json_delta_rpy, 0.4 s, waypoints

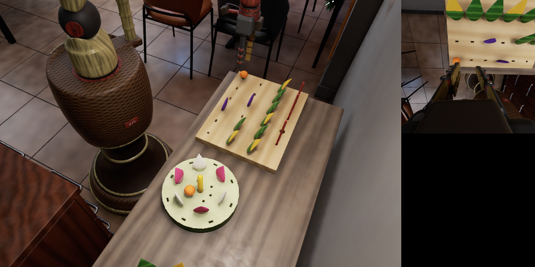R 405 395 980, 0 -1 -100, 42 -91 1, 43. Base. Camera 935 -266 1640, -46 39 -80, 66 75 -1

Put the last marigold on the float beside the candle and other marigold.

{"arm": {"position": {"x": -19.8, "y": 40.5, "z": -55.1}, "rotation": {"roll": 0.9, "pitch": 0.1, "yaw": -4.1}}, "base": {"forward": 0.1, "left": 0.1, "turn_left": 0.0}}
